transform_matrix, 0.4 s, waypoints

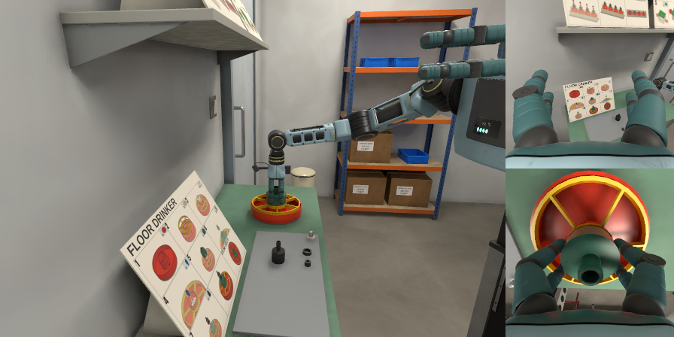R 463 -550 74, 0 0 -100, -30 -95 0, 62, tips 19 -39 131, 19 39 131, -19 40 131, -19 -39 131. L 478 150 567, 76 -65 -7, -65 -76 1, 112, tips 19 66 131, 19 -66 131, -19 -66 131, -19 66 131. Base. Camera 814 531 560, -22 -92 -31, -97 24 -1
right matrix: 0.954 -0.298 -0.004 0.463 -0.298 -0.954 -0.002 -0.550 -0.003 0.003 -1.000 0.074; gripper: 0.062; thumb: 0.019 -0.039 0.131; index: 0.019 0.039 0.131; middle: -0.019 0.040 0.131; ring: -0.019 -0.039 0.131
left matrix: 0.063 -0.648 0.759 0.478 -0.037 -0.761 -0.647 0.150 0.997 0.012 -0.072 0.567; gripper: 0.112; thumb: 0.019 0.066 0.131; index: 0.019 -0.066 0.131; middle: -0.019 -0.066 0.131; ring: -0.019 0.066 0.131
base: 0.000 0.000 0.000

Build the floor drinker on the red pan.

right matrix: 0.954 -0.298 0.002 0.463 -0.298 -0.954 0.001 -0.551 0.001 -0.002 -1.000 0.080; gripper: 0.057; thumb: 0.019 -0.040 0.131; index: 0.019 0.040 0.131; middle: -0.019 0.041 0.131; ring: -0.019 -0.040 0.131
left matrix: 0.062 -0.648 0.759 0.477 -0.038 -0.761 -0.647 0.149 0.997 0.011 -0.072 0.567
